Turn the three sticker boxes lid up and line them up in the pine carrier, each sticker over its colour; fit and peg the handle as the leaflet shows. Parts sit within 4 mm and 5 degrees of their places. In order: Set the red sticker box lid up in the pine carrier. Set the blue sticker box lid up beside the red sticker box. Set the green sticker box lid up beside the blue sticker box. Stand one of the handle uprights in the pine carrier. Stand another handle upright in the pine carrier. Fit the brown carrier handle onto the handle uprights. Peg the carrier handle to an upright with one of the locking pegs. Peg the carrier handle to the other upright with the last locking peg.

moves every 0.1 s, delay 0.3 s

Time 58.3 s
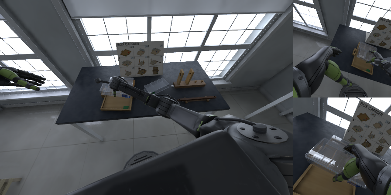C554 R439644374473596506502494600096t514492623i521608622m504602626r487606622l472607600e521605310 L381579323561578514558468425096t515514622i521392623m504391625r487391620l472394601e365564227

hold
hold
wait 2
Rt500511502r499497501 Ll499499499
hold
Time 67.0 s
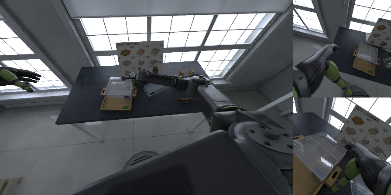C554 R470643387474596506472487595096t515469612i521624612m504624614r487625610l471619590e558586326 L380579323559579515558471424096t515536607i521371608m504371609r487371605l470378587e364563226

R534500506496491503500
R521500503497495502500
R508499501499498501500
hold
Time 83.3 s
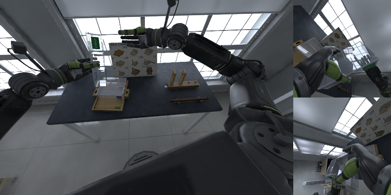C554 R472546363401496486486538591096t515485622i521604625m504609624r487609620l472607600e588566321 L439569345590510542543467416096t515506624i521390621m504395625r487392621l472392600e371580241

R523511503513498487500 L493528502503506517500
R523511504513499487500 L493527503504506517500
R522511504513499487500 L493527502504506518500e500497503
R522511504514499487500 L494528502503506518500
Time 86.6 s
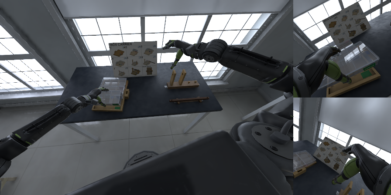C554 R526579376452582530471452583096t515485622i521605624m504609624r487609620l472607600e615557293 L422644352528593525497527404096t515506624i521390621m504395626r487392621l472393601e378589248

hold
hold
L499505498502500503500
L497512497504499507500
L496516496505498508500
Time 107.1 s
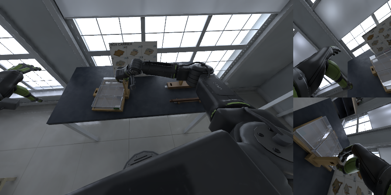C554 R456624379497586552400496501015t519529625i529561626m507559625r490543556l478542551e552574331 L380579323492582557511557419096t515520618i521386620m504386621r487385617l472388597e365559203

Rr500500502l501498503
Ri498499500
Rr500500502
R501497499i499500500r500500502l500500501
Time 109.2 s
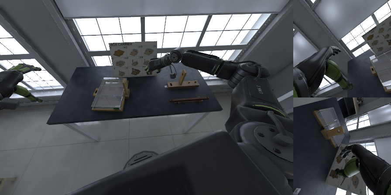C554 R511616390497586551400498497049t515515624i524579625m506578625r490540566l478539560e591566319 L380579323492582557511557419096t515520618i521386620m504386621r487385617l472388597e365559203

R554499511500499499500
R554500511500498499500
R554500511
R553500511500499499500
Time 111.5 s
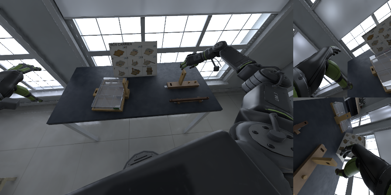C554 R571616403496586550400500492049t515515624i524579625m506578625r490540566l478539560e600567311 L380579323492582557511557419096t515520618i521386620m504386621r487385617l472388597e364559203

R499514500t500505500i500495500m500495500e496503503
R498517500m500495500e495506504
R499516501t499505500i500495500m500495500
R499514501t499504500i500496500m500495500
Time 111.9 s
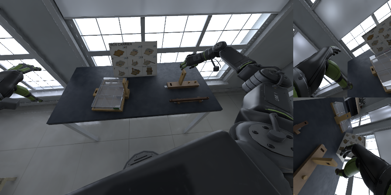C554 R570618403496587550400500492048t515515624i524578625m506578625r490540566l478539560e600567311 L380579323492582557511557419096t515520618i521386620m504386621r487385617l472388597e364559203

R499512501t500504500i500496500m500495500
R500507500t500504500i500496500m500495500
Rt500505500i500496500m500495500
Rt500505500i500496500m500495500
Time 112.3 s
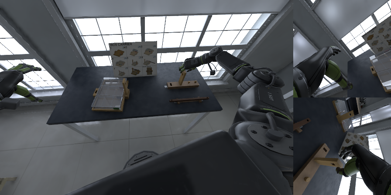C554 R570625404496587550400500492035t515521625i524572625m506571625r490540566l478539560e598570312 L380579323492582557511557419096t515520618i521386620m504386621r487385617l472388597e364559203

Rt500505500i500496500m500495500
Rt500505500i500496500m500495500
Rt500505500i500496500m500495500
Rt500505500i500496500m500495500
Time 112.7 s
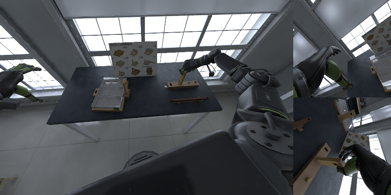C554 R570627404496586550400500492024t515527625i524567625m506565625r490540566l478539560e597571313 L380579323492582557511557419096t515520618i521386620m504386621r487385617l472388597e364559203

Rt500505500i500496500m500495500
Rt500500499i500495500m500499499
Rt500500499i500495500
Ri500495500
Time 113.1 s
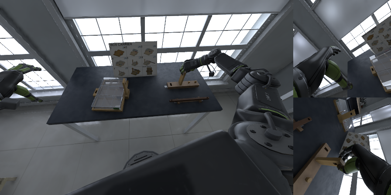C554 R570627404496587550400500492014t515532625i524562625m506559626r490540566l478539560e597571313 L380579323492582557511557419096t515520618i521386620m504386621r487385617l472388597e364559203

Rt500507498i500499499m500497499
R499497499t501516496i499497498m500493498r500501498l501500498
R499492499t502523493i498493497m500490496r500500497
R500486499t502522492i498490496m499489495r500500497l501500497
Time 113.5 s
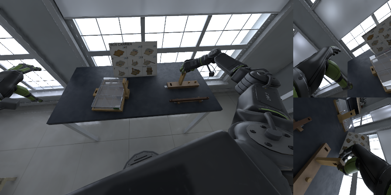C554 R570627404496587550400500492012t515531624i524557626m506558625r490540566l478539560e597571313 L380579323492582557511557419096t515520618i521386620m504386621r487385617l472388597e364559203

R500479499i498489496r500500497
R498473499t502520493r500500497l500500498
R491471498500502500500m500488494r500500497l500500498
R482471496500506500500r500500497l500500498
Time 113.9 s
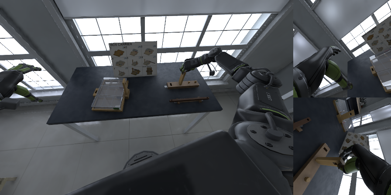C554 R570624404496587550400500492009t516534624i524558625m506558626r490540563l479539557e598569312 L380579323492582557511557419096t515520618i521386620m504386621r487385617l472388597e364559203

R469471495500510500500
R459470494500513500500r500501497l500501498e506485497
R454469493500514500500
R454469493500514500500
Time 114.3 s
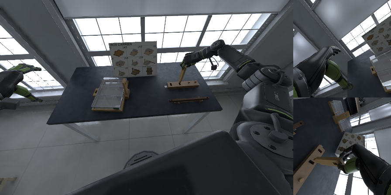C554 R566613404498587550400500496009t516534624i524558625m507557625r490540560l479539555e600565311 L380579323492582557511557419096t515520618i521386620m504386621r487385617l472388597e364559203

R454470493500514500500t501521492i498490496r500501499l500501498
R454470493500514500500
R455470494500515501500
R455470494500515501500r499501499
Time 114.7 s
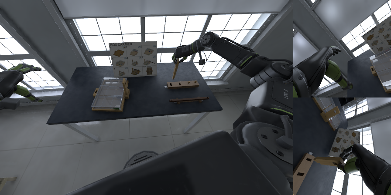C554 R548601402508586550401501516009t516534624i524558625m507557625r490541557l478540553e602560311 L380579323492582557511557419096t515520618i521386620m504386621r487385617l472388597e364559203

R455470494500514500500
R456471493500514500500e468485522
R463476494500512500500e472485517
R473481496500509500500
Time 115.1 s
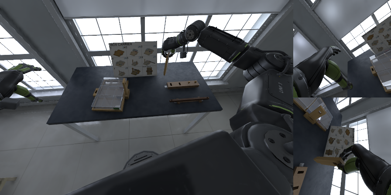C554 R528589400518587547407500536009t516534624i524558625m507557625r490542556l478541551e594555317 L380579323492582557511557419096t515520618i521386620m504386621r487385617l472388597e364559203

R487490497500505500500
R497496498
hold
hold
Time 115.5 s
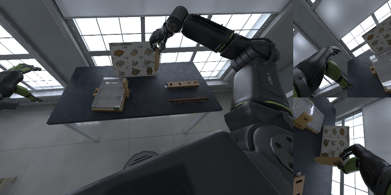C554 R513578398526587543414500552009t516534624i524558625m507557625r490542556l478541551e583549325 L380579323492582557511557419096t515520618i521386620m504386621r487385617l472388597e365559203

hold
hold
hold
hold
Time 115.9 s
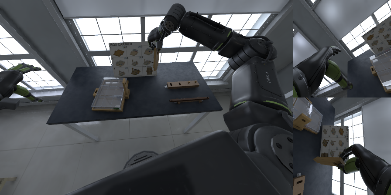C554 R512578397527587542415500553009t516534624i524558625m507557625r490542556l478541551e582549325 L380579323492582557511557419096t515520618i521386620m504386621r487385617l472388597e364559203

hold
B501501503
B503505513
B506511528
B510518542
R495499499 B513523554
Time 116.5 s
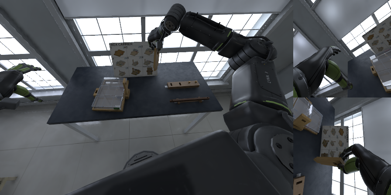C554 R512578397527587542415500553009t516534624i524558625m507557625r490542556l478541551e582549325 L380579323492582557511557419096t515520618i521386620m504386621r487385617l472388597e364559203

B515527564
B515529570
Rt502520493i498491497m498487494r500501500 B516530573
B516530572
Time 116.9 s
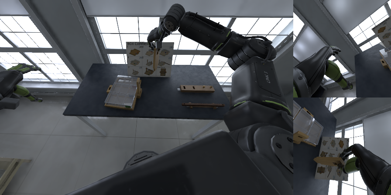C554 R511578398526587542415500553009t516534624i524558625m507557625r490542556l478541551e585549323 L379579323492582557511557419096t515520618i521386620m504386621r487385617l472388597e365559206

B515529569
B513526562
B512522553
B510517541
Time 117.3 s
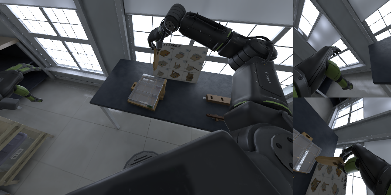C554 R512578397527587542415500553009t516534624i523558625m506556625r490543556l478541551e586549322 L380579323492582557511557419096t515520618i521386620m504386621r487385617l472388597e366559205

B506511528
Rt500521492m500489494 B503505513
hold
hold
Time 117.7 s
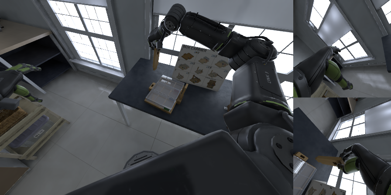C554 R512578397527586542415501553008t516534624i523558625m506556625r490543556l478541551e585549324 L381580323493582557511557419096t515520618i521386620m504386621r487385617l472388597e366559204

hold
hold
hold
hold
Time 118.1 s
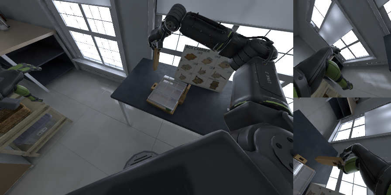C554 R512578397527587542415500553009t516534624i523558625m507556625r490543556l478541551e581549325 L380579323492582557511557419096t515520618i521386620m504386621r487385617l472388597e364559203

hold
hold
Rt499520493
R501500499
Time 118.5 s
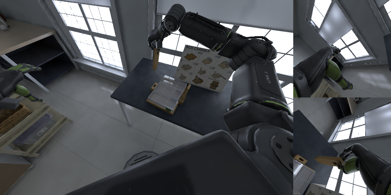C554 R512578397527587542415501553009t516534624i523558625m507556625r490543556l478541551e582549325 L380579323492582557511557419096t515520618i521386620m504386621r487385617l472388597e365559203

R501507499
R502517498
R501529498
R498538499
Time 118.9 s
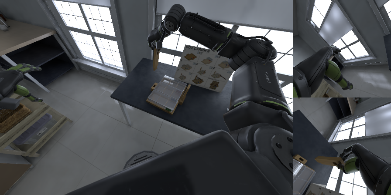C554 R512578397527587542415500553009t516534624i523558625m507556625r490543556l478541551e582549325 L380579323492582557511557419096t515520618i521386620m504386621r487385617l472388597e365559203

R496542500500499501500
R495543500
R497541499
R499538499e498512500
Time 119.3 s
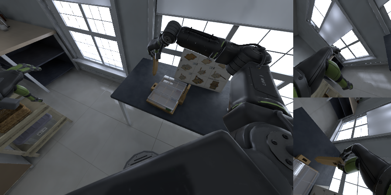C554 R511592397527587542415500553009t516533624i523558625m507556625r490543556l478541551e583554325 L380579323492582557511557419096t515520618i521386620m504386621r487385617l472388597e365559203

R500533499
R501526499
R501515498
R501505499
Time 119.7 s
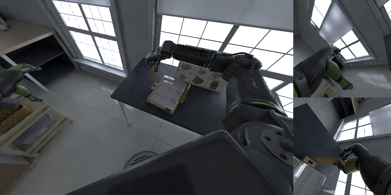C554 R510610398526587542415500552009t516533624i523558625m507556625r490543556l478541551e582561325 L380579323492582557511557419096t515520618i521386620m504386621r487385617l472388597e365559203

hold
hold
hold
hold
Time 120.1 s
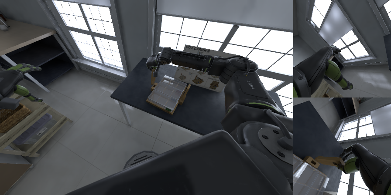C554 R510616398526587543415500552009t516533624i523558625m507556625r490543556l478541551e582565325 L380579323492582557511557419096t515520618i521386620m504386621r487385617l472388597e365559203

Ri499492497m498488493
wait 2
R504500499500499499500m500489494
R507502498499498498500
R508503498499497498500
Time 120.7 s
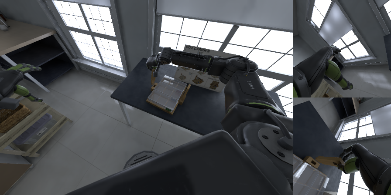C554 R510616398526587543415500552009t515533625i523558625m505556625r490543556l478541551e582564325 L380579323492582557511557419096t515520618i521386620m504386621r487385617l472388597e365559203

R507502499499497499500
R505501499
hold
hold
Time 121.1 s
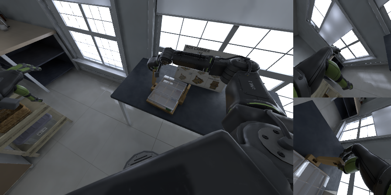C554 R512617397527587542413502550009t515533625i523558625m504556625r490543556l478541551e583564324 L380579323492582557511557419096t515520618i521386620m504386621r487385617l472388597e365559203

hold
Rt499521492
hold
hold
R500500498498499499500
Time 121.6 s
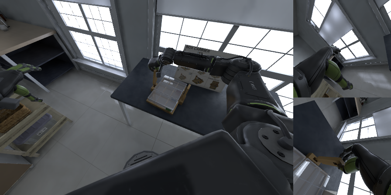C554 R513617397526587542413503548009t515533625i523558625m504556625r490543556l478541551e583564324 L380579323492582557511557419096t515520618i521386620m504386621r487385617l472388597e365559203

R500502498497499499500
hold
hold
hold
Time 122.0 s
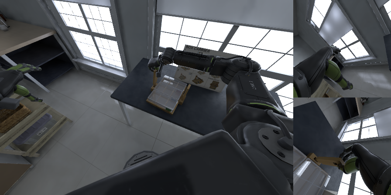C554 R513618397527587541412505548009t515533624i523558625m504556625r490543556l478541551e583564324 L380579323492582557511557419096t515520618i521386620m504386621r487385617l472388597e365559203

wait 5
R500499499500501501500
R500500499
R501502498501501501500
R501504499
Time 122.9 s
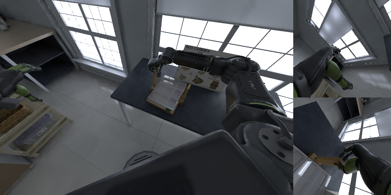C554 R513618397527588540412505548009t515533624i523558625m504556625r490543556l478541551e583564324 L380579323492582557511557419096t515520618i521386620m504386621r487385617l472388597e365559203

R501505499500500500500
R501506499
R500506499
hold
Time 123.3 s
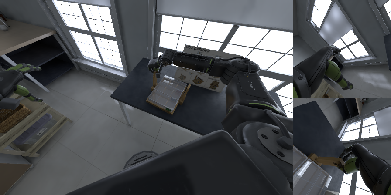C554 R513620397526588540413504549009t515533624i523558625m504556625r490543556l478541551e583565324 L380579323492582557511557419096t515520618i521386620m504386621r487385617l472388597e365559203

hold
hold
hold
hold
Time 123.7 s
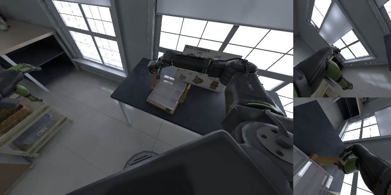C554 R512622397526588540413504549009t515533624i523558625m504556625r490543556l478541551e582566324 L380579323492582557511557419096t515520618i521386620m504386621r487385617l472388597e365559203

R501498499
hold
Rt499520493i499491497
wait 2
R501504499t501530487i497487495m501485492
R501509499t502536482i497484492m500482489
R500513499t502538481i496483492m499481489
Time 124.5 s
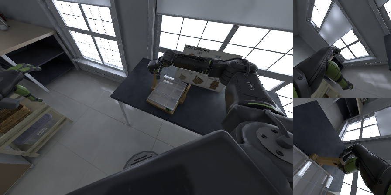C554 R512622397526588540413504549009t514533625i524557625m504556625r490543556l478541551e583566324 L380579323492582557511557419096t515520618i521386620m504386621r487385617l472388597e365559203

R501514499t502538481
R501513499
R501510499
R502510499t506537482i499482492m500480489
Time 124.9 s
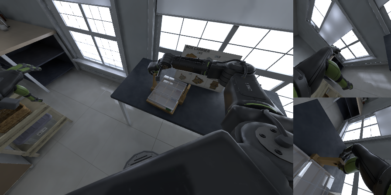C554 R512626397526588540413504549008t513534624i523557625m506556624r490543556l478541551e582568324 L380579323492582557511557419096t515520618i521386620m504386621r487385617l472388597e365559203

R503509499
R503505499
R504500499
R504497499
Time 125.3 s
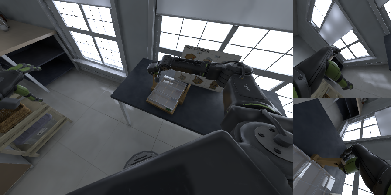C554 R512627398526587541413503549008t512534624i520557625m506556624r490543556l478541551e581569325 L380579324492582557511558419096t515520618i521386620m504386621r487385617l472388597e365559204

R503495499
R501495499
hold
hold
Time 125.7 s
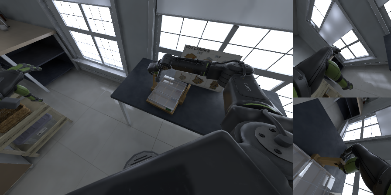C554 R512627397526588540413504549008t513534624i520557625m507556625r490543556l478541551e582568324 L380579323492582557511557419096t515520618i521386620m504386621r487385617l472388597e365559203

R501498499
hold
hold
hold
Rt506537481m498479487
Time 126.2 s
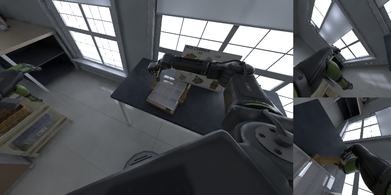C554 R512626397526588540413504549008t513534624i520557625m507556625r490543556l478541551e582568324 L380579323492582557511557419096t515520618i521386620m504386621r487385617l472388597e365559203

hold
hold
hold
R501502499t507537482m500480488
R500507499
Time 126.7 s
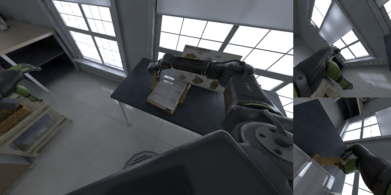C554 R512626397526588540413504549008t513534624i520557625m505556625r490543556l478541551e582568324 L380579323492582557511557419096t515520618i521386620m504386621r487385617l472388597e365559203

R500510499
R501511499
R502512498
R503511498
